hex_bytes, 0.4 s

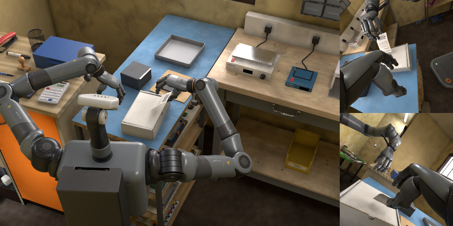R -60 1220 1389, -61 77 20, -71 -64 30, 39, tips 17 6 123, 25 61 125, 6 63 124, -14 59 121. L -285 1225 1356, -19 98 -11, -97 -20 -12, 70, tips 17 -4 123, 28 -90 125, 6 -90 125, -16 -90 121. Base. Camera 2282, -1 69 72, 100 2 0

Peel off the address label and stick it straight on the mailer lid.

87294D95B78780D83DA7C8008008007FA7B18028007C18018057BE801800800800800800800453800800800800800800800800800800800800800800800
